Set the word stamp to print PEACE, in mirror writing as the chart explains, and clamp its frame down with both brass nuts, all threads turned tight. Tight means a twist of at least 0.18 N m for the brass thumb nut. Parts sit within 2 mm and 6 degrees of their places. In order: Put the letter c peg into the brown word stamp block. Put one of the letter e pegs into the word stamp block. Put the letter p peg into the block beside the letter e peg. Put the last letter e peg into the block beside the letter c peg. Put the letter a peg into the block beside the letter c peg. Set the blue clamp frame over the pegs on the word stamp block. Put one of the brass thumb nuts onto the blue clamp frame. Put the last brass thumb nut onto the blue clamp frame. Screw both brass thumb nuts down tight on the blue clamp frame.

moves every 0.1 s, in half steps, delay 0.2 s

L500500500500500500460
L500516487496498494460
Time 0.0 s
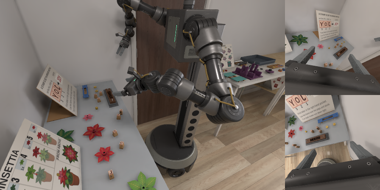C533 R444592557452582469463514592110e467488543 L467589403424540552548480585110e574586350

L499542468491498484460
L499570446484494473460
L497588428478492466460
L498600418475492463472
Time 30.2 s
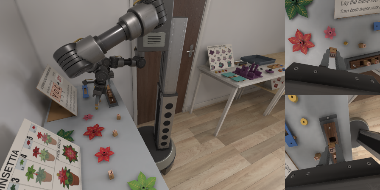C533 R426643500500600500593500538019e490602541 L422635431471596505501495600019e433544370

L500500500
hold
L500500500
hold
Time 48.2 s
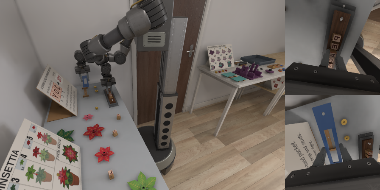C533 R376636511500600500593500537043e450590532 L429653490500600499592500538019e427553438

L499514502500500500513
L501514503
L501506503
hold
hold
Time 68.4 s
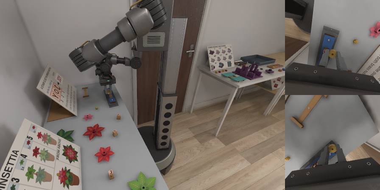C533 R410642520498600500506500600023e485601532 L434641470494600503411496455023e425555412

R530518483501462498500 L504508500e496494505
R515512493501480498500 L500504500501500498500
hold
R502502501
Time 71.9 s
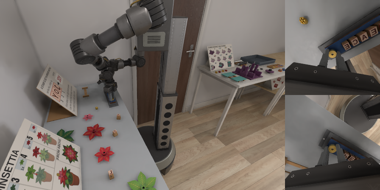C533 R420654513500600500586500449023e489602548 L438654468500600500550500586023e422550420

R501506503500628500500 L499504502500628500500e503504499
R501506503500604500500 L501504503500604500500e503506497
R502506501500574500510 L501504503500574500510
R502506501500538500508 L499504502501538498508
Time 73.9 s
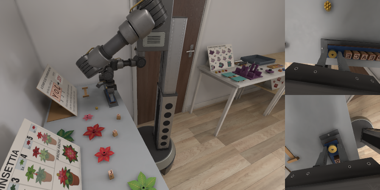C533 R420655513500600500594500533031e492602544 L438654468500600500466500594031e431564411

R502498501500370500500 L503500499500368500500e497498503
R500498500500370500500 L502500501500370500500e499498502
R500500500500374500500 L500498500500374500500e502500501
R500500500500400500500 L500500500500398500500e499498502
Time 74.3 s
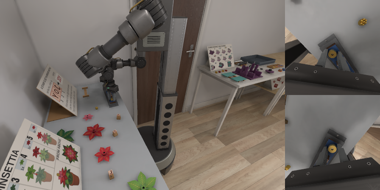C533 R421654513500600500533500594031e492602540 L438654468500600500405500532031e431564411

R500500500500430500484 L500500500500430500484
R499500502500464500500 L500500500500464500500
hold
R500500500
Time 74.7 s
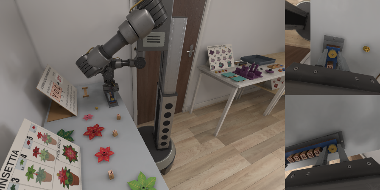C533 R421654513500600500463500593031e492602537 L438654468499600500407500463027e431564412

hold
hold
R500500500500550500500 L500500500500550500500
R500500500500600500500 L500500500500600500500e478472513
R500500500500628500500 L500500500500626500500
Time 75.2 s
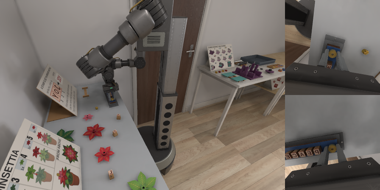C533 R421654513500600500458500591024e491602537 L438654468499600500409500458025e431564411

R500500500499630502500 L500500500498630499500
R500500500499632502500 L500500500498632499500e476460525
R500500500500632500500 L500500500500632500500
R500500500500632500500 L500500500500632500500
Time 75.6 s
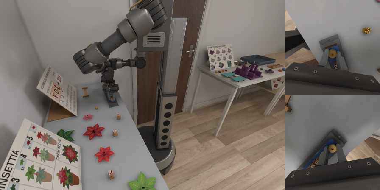C533 R421654513500600500532500595024e492602540 L438654468500600500405500531025e427559414

R497500501500630500500 L499500502500632500500
R497500501500630500500 L499500502500632500500e487476523
R499500502500630500500 L499500502500630500500e494488511
R499500502499632502500 L499500502500632500500e497494507
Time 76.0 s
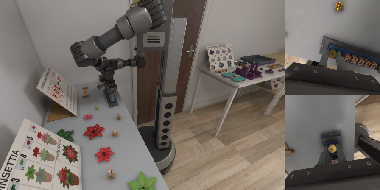C533 R421654513500600500594500533024e491602544 L438654468500600500466500594025e423551419

R499500502500630500500 L499500502500632500500e499498502
R499500502500632500500 L499500502500632500500e503504499
R499500502500630500500 L499500502500630500500e503506497
R499500502500630500500 L499500502500630500500e499500502
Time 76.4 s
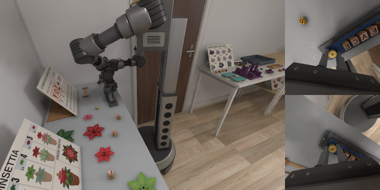C533 R420654513500600500585500447024e489602548 L438654468500600500552500585025e422549421

R501500503500626500500 L501500503500628500500e499500502
R501500503500602500500 L501500503500602500500
R502500501500572500510 L501500503500572500510e500500500
R500500500500536500506 L499500502500538500506
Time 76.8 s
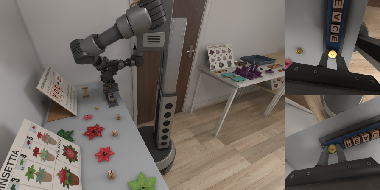C533 R420654513500600500514500401024e485602550 L438654468500600500599500515025e422550421

hold
R500500500500502500500
R500500500500492500500 L500500500500490500500
R500500500500450500500 L500500500500450500500
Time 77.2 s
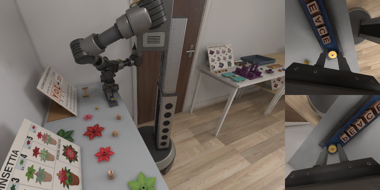C533 R420654513500600500481500402030e483602551 L438654469500600500598500481030e422550421

R500500500500404500500 L500500500500404500500
R501500498500376500500 L501500498500376500500
R501498498500368500500 L501500498500368500500
R501500498500366500500 L500500500499366502500
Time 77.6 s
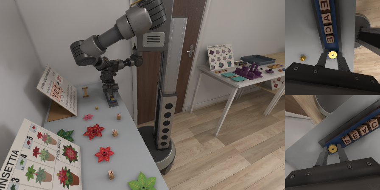C533 R420655513500600500511500401030e485602550 L438654469500600500599500512031e423552419

R500500500500368500500 L498500499499366502500
R500500500500368500500 L500500500500368500500
R502500501500370500500 L499502497500370500500
R500500500499370502500 L501502498500370500500e514516492
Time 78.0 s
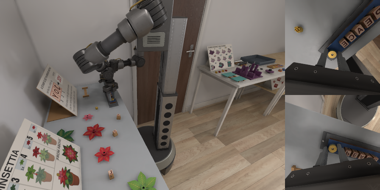C533 R420654513500600500585500447030e489602547 L438654469500600500552500586031e428560414

R501500498499370502500 L501500498500368500500e500500500
R500500500500370500500e504500489 L500500500499368502500e499500502
R502500501500368500500 L500500500500368500500e501502503
R499498502500368500500 L502500501500370500500e500500500
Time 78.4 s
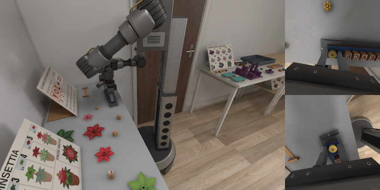C533 R421654513500600500594500533030e492602544 L438654468500600500466500594031e431564411

R500500500500368500500 L501500498500368500500e500498500
R500500500500368500500 L503500499500368500500e499498504
R500500500500374500500 L500500500500372500500e503502499
R502500501500398500500 L502500501500398500500e497498501
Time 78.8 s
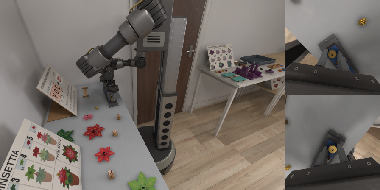C533 R420654513500600500533500594030e492602541 L438655468500600500406500533031e431564411

R500500500500430500484 L500500500501428498484
R500500500500464500500 L502498501501462498500e497496501
R500500500500486500500
hold
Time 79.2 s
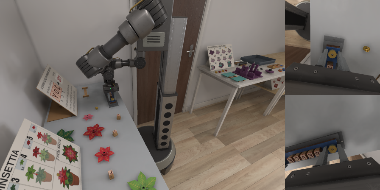C533 R421655513500600500464500593028e492602537 L438655468500600500407500463031e431564411

hold
hold
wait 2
R500500500500550500500 L498500499500550500500
R500500500500600500500 L498500499500600500500
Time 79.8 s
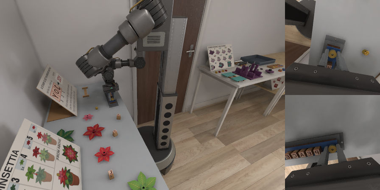C533 R421655513500600500458500591024e491602537 L439654468500600500410500457025e431564411

R500500500500630500500 L497500501499630502500e473464520
R500500500500632500500 L499500502500630500500
R500500500500632500500 L499500502500630500500
R500500500500632500500 L499500502500632500500e478462526
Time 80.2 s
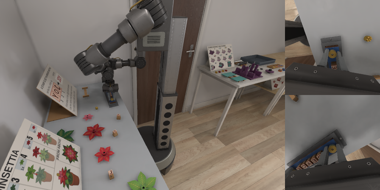C533 R421655513500600500510500599024e492602539 L438654468500600500400500510025e428560413

R498500499500630500500 L499500502500632500500
R498500499500630500500 L501500503500630500500
R498500499500630500500 L501500503500632500500e489478517
R500500500500632500500 L499500502500632500500e496492505
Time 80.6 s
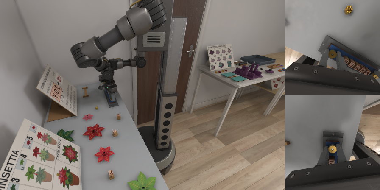C533 R421655513500600500584500554024e492602544 L438654468500600500445500584025e423552418

R500500500500632500500 L499500502500634500500e501504496
R498500499500632500500 L499500502500632500500e501502498
R498500499500630500500 L499500502500632500500e500498500
R500500500500632500500 L499500502500632500500e500500500
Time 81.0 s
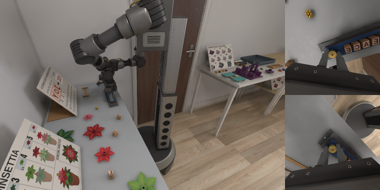C533 R421655513500600500595500468024e490602547 L438655468500600500531500595025e422550421

R499500502500630500500 L502500501500630500500e500500500
R499500502500626500500 L502500501500626500500e497496501
R499500502500602500500 L502500501501604498500e499496504
R499500502500572500510 L500500500500572500510e502504494
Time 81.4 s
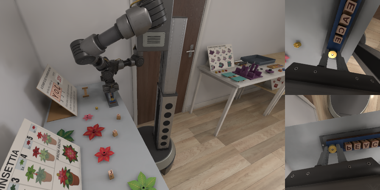C533 R421655513500600500534500406024e486602550 L438655468500600500593501536025e422550421

R499500502500536500506 L500500500500538500506
R499500502500514500500
hold
R500500500500492500500 L500500500500490500500
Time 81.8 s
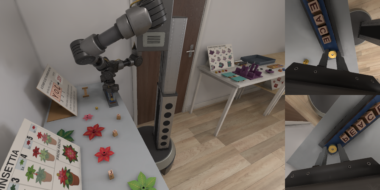C533 R420655513500600500481500402034e483602551 L439655468500600500598500482025e422550420

R500500500500450500500 L500500500500450500500
R501500498500402500500 L500500500500404500500
R501500498500374500500 L500500500500376500500
R501498498500370500500 L499500497500368500500
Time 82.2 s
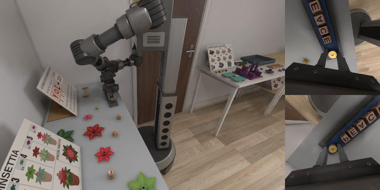C533 R420655513500600500491500400030e484602551 L438655469500600500600500493031e423551420

R501500498500370500500 L500500500500368500500
R500500500500370500500 L500502500500370500500
R500500500500368500500 L500500500500370500500
R502500501500368500500 L499500497500368500500e523530485
